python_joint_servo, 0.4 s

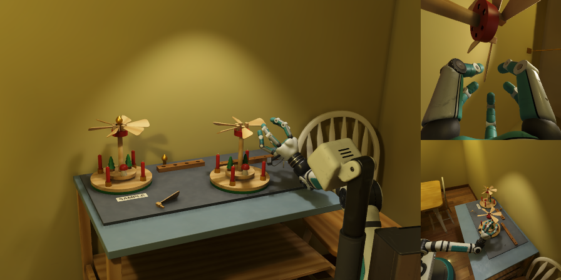R joints 5 28 84 -34 -69 78, 812 73 224, 65 47 59, -2 -77 64, 57, tips 0 -35 146, 33 -11 147, 20 28 147, -24 33 147, -33 -11 147. Torso joints 205. Base. Camera -850 666 772, 92 -21 -33, -21 -98 2
arm.servo_j([0.080, 0.480, 1.461, -0.595, -1.211, 1.368])
arm.gripper.move(0.057)
arm.move_thumb(0.000, -0.035, 0.146)
arm.move_index(0.033, -0.011, 0.147)
arm.move_middle(0.020, 0.028, 0.147)
arm.move_ring(-0.024, 0.033, 0.147)
arm.move_little(-0.033, -0.011, 0.147)
torso.move(0.205)
base.move(0.000, 0.000, 0.000)

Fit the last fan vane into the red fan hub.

arm.servo_j([0.021, 0.258, 1.605, -0.504, -1.049, 1.285])
arm.gripper.move(0.054)
arm.move_index(0.032, -0.010, 0.147)
arm.move_middle(0.020, 0.028, 0.146)
arm.move_ring(-0.021, 0.029, 0.147)
arm.move_little(-0.032, -0.010, 0.147)
